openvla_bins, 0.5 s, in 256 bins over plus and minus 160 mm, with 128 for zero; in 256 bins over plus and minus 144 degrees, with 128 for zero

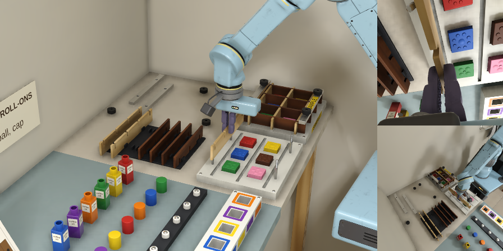R 97 5 1575, -1 89 46, 92 19 -35, 5. Camera 855, 1 -88 -48

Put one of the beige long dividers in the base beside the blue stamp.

128 142 136 128 128 128 0
